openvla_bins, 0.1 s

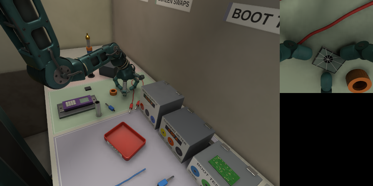R -77 -9 774, -7 80 60, -87 25 -43, 46, tips 0 -32 136, 27 16 136, -27 16 136. Base. Camera 468, 7 -79 -61

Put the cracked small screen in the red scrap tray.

128 128 128 128 128 128 69 128 131 128 125 126 128 131 126 128 128 128 128
